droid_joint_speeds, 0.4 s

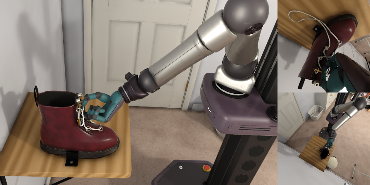R joints -55 46 -45 123 -18 -46 -124, 600 145 192, 97 17 16, 11 27 -96, 0, tips 18 37 106, 19 52 108, 7 45 64, -10 42 57, -21 41 52. Torso joints 652. Base. Camera 507 815 748, -10 -80 -59, -99 5 11

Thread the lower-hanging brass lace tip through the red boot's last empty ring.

[-0.13, -0.01, -0.04, -0.08, 0.28, 0.39, 0.07, 1.00, 0.000, 0.000, 0.000, 0.000, 0.000, 0.000, 0.000, 0.000, 0.000, 0.000, 0.000, 0.000, 0.000, 0.000, 0.000, 0.000, 0.000, 0.000, 0.000]
